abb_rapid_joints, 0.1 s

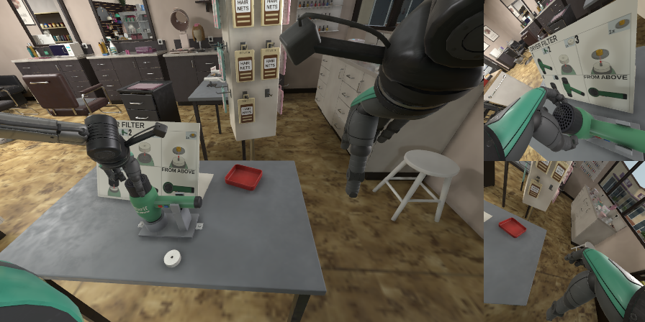R joints 121 35 -83 120 -100 95 -96, 425 -24 356, 0 0 -100, 100 0 0, 96, tips 15 -12 123, 21 106 124, 4 106 125, -13 107 122, -28 104 102. L joints 14 124 -24 128 68 -60 104, 397 465 189, -1 0 -100, -52 -85 1, 66, tips 15 -7 124, 24 -87 125, 6 -87 125, -10 -40 66, -21 -39 60. Torso joints 235. Base. Camera 144 34 542, 74 33 -59, 37 -93 -5
T_ROB_R: MoveAbsJ [120.8,34.5,-83.1,119.9,-100.4,94.6,-95.8], vmax, fine, tool0;
T_ROB_R: g_MoveTo 96.0;
T_ROB_R: Set_thumb [15.0,-12.0,123.1];
T_ROB_R: Set_index [21.1,105.6,124.2];
T_ROB_R: Set_middle [4.0,106.3,125.3];
T_ROB_R: Set_ring [-12.5,106.7,121.6];
T_ROB_R: Set_little [-28.1,104.4,102.2];
T_ROB_L: MoveAbsJ [13.9,124.3,-23.8,128.0,67.8,-60.2,103.8], vmax, fine, tool0;
T_ROB_L: g_MoveTo 65.6;
T_ROB_L: Set_thumb [15.0,-6.5,124.1];
T_ROB_L: Set_index [24.1,-87.1,125.3];
T_ROB_L: Set_middle [6.0,-87.1,124.9];
T_ROB_L: Set_ring [-9.7,-40.1,66.2];
T_ROB_L: Set_little [-21.5,-38.8,59.7];
Set_torso [235.0];
Set_base [0.0,0.0,0.0];

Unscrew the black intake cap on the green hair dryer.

T_ROB_R: MoveAbsJ [120.8,34.5,-83.2,119.8,-100.5,94.6,-95.8], vmax, fine, tool0;
T_ROB_L: MoveAbsJ [22.8,129.1,-37.0,128.6,68.0,-37.3,78.0], vmax, fine, tool0;
T_ROB_L: g_MoveTo 65.5;
T_ROB_L: Set_thumb [15.1,-5.9,123.9];
T_ROB_L: Set_index [24.5,-87.2,124.9];
T_ROB_L: Set_middle [6.0,-87.2,125.0];
T_ROB_L: Set_ring [-9.8,-40.2,65.8];
T_ROB_L: Set_little [-21.3,-38.7,59.8];
Set_base [0.1,-0.1,0.0];
